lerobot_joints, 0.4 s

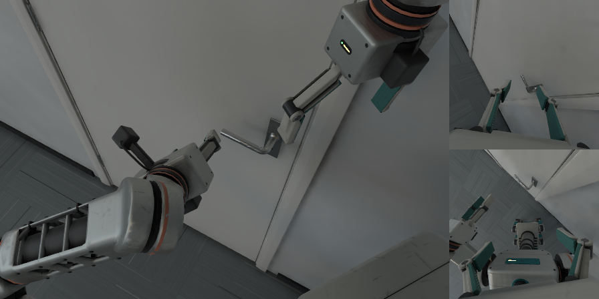R joints 166 5 -119 58 -74 142 167, 418 -49 1375, -1 9 -100, 15 -98 -9, 144. L joints 102 37 -45 126 -146 126 49, 519 127 1213, 66 -36 -66, 0 -88 48, 66. Torso joints 224. Camera 163 199 1824, 48 -17 -86, -28 -96 4
{"right_j1.pos": 166.4, "right_j2.pos": 4.5, "right_j3.pos": -119.1, "right_j4.pos": 57.8, "right_j5.pos": -73.8, "right_j6.pos": 142.5, "right_j7.pos": 166.7, "right_grip.pos": 100, "left_j1.pos": 101.8, "left_j2.pos": 37.0, "left_j3.pos": -45.2, "left_j4.pos": 126.3, "left_j5.pos": -145.6, "left_j6.pos": 125.7, "left_j7.pos": 49.3, "left_grip.pos": 46, "t1.pos": 223.8}

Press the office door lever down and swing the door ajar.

{"right_j1.pos": 168.5, "right_j2.pos": 4.6, "right_j3.pos": -115.5, "right_j4.pos": 57.0, "right_j5.pos": -71.9, "right_j6.pos": 144.4, "right_j7.pos": 165.3, "right_grip.pos": 100, "left_j1.pos": 98.2, "left_j2.pos": 28.0, "left_j3.pos": -52.8, "left_j4.pos": 110.0, "left_j5.pos": -144.7, "left_j6.pos": 122.1, "left_j7.pos": 58.6, "left_grip.pos": 38, "t1.pos": 224.3}
